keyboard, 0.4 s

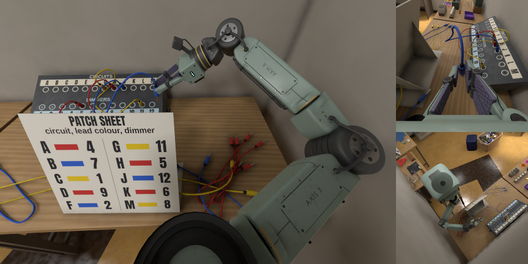R -119 258 440, -83 55 -1, -8 -11 99, 15. Base. Head -2 47. Camera 1312, 0 73 68, 100 0 0

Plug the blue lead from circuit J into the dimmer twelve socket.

> a42 f3 w19 i17 e13 j2 x14
